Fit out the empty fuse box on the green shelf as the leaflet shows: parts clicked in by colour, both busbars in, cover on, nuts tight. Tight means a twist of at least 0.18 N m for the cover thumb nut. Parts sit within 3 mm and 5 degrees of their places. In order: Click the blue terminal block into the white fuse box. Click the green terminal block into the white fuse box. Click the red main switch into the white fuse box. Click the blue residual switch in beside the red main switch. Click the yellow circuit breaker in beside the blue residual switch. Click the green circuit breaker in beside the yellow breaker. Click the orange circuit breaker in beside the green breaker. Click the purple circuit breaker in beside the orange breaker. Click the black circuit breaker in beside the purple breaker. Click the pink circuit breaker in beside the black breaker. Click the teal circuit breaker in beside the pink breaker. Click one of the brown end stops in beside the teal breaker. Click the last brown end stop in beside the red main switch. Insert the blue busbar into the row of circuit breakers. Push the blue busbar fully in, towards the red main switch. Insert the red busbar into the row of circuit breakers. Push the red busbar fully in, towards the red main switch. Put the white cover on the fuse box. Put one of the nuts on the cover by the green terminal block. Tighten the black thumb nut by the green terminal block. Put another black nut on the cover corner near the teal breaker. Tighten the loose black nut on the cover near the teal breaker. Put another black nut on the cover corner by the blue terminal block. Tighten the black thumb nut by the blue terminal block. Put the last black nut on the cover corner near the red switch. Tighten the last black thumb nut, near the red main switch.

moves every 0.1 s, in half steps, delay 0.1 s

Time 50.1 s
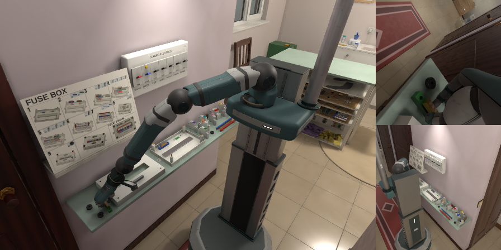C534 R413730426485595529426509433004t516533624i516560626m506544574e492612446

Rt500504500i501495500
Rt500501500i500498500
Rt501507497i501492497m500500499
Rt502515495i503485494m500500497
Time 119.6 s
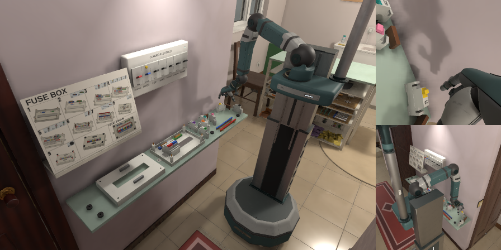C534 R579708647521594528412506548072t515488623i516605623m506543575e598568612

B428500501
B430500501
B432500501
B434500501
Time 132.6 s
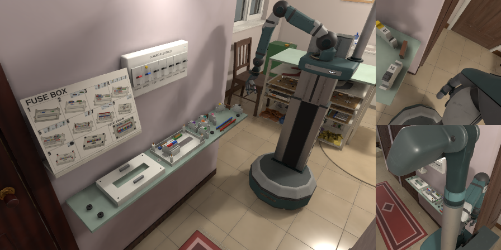C534 R623702662524583450457555572037t515511625i515583626m506544575e645556661

R405508477504474509500
R408508478504476509500
R416506480504480509500
R428506482503482507500
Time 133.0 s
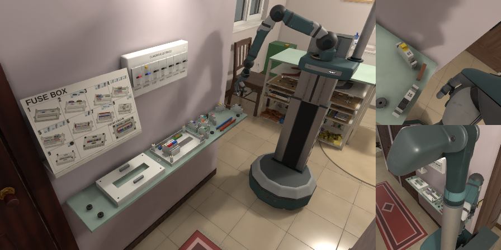C534 R603704658528586458441550564038t515510625i515583626m506544575e639562654

R450504486503488505500
R477502493
hold
hold
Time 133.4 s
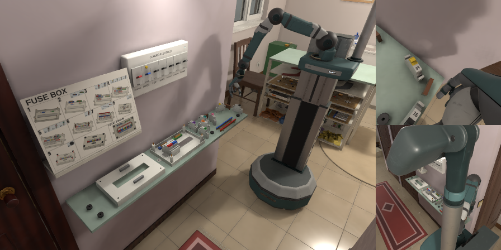C534 R595705656528588461435547560038t515510625i515583626m506544575e637566650

hold
hold
R491500496504484503500t500490500i500510500
R481498494507466505500
R473498491511454508500
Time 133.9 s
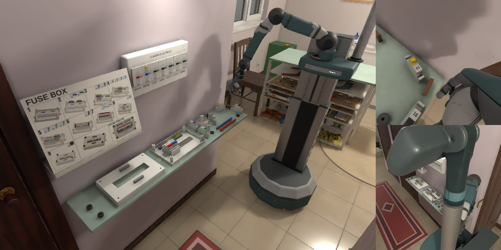C534 R594705656529588463433546558041t515508625i515585626m506544575e637566650

R470498488514450511500
R470500488514448511500
R472500488517448509500
R472498488517448509500
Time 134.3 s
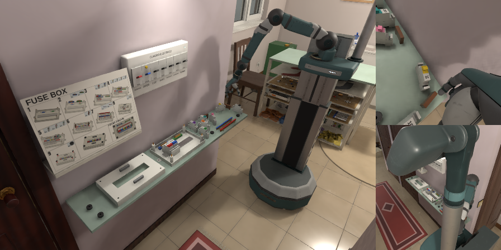C534 R588705655533593483413537534053t515501625i515593626m506544575e635567647

R470498488518448510500
R472500486518448510500
R472500486519450508500
R472500488521450508500
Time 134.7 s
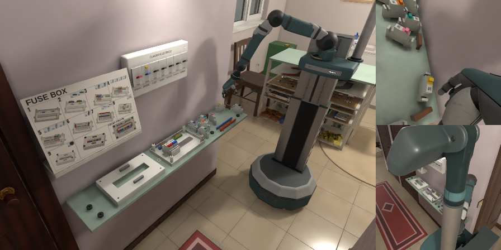C534 R582705653528596508404528502053t515500625i515593626m506544575e634568643

R474500489522450510500
R474500487522450510500
R476500487523452508500
R476502489523454508500
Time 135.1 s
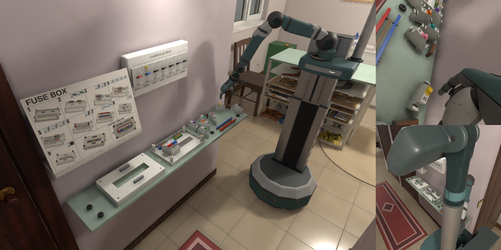C534 R576705652515594531407525471053t515500625i515593626m506544575e633569640

R480502490521460508500
R487502493513476505500
R496500497506490503500
hold
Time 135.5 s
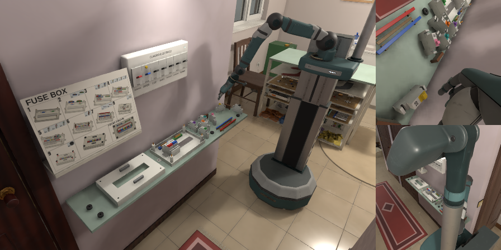C534 R571705651500588547417526450053t515500625i515593626m506544575e632571638

hold
R500500500
B508500497
B520500494
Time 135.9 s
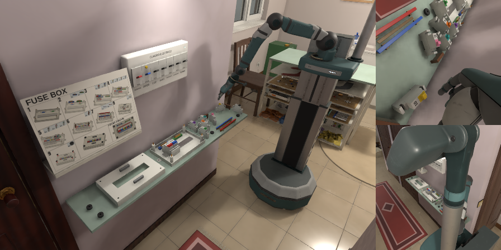C534 R571705651499588547418526450053t515500625i515593626m506544575e632571638

B526500491
B520500493
hold
hold
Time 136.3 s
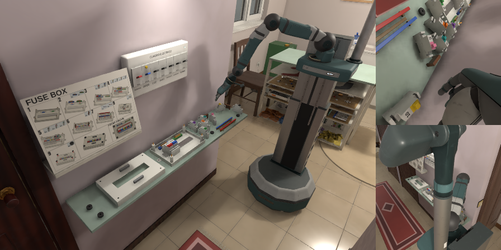C534 R565705646500588547417526451053t515500625i515593626m506544575e627571633

hold
hold
hold
hold
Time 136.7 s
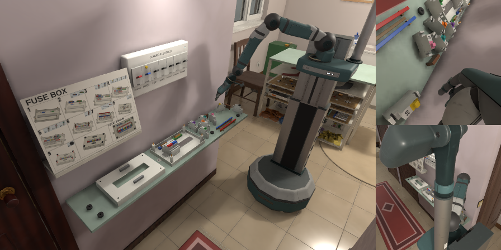C534 R565705647500588547416526451053t515500625i515593626m506544575e627571633

hold
R500530500
R498562498
R498572498
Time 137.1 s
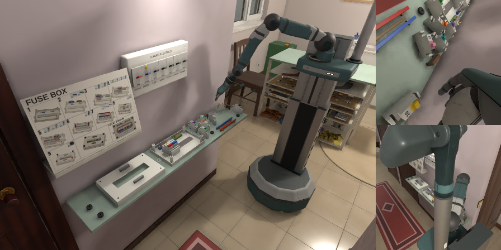C534 R566707647500588547416526451053t515500625i515593626m506544575e626573633

R498564498502498502500
R500552498
R500538498
R500522498500500500500
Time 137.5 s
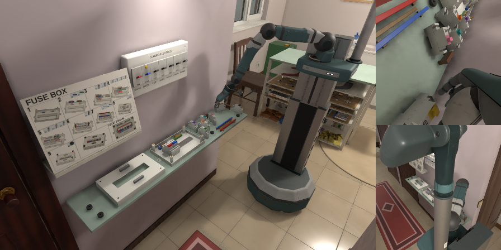C534 R565721647499588548417526451053t515500625i515593626m506544575e624585633

hold
hold
hold
hold
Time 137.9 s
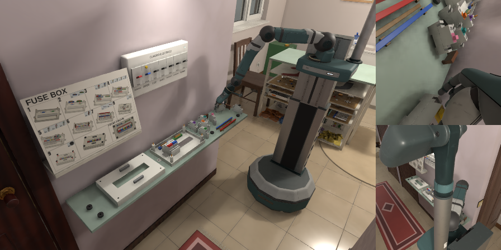C534 R565724647499588548417526451053t515500625i515593626m506544575e623588633

Rt500504500i500496500
hold
Rt500504500i500496500
Rt500504500i500496500
Rt500504500i500496500
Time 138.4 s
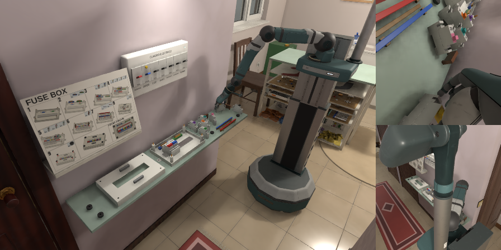C534 R565724647499588548417525451047t515504625i515588626m506544575e623588633

Rt500504500i500496500
Rt500499500i500496500
Rt500504500i500496500m500500499
Rt501514499i501487499m500500497
Rt501525498i501478498
Rt501526497i502476497m500500497
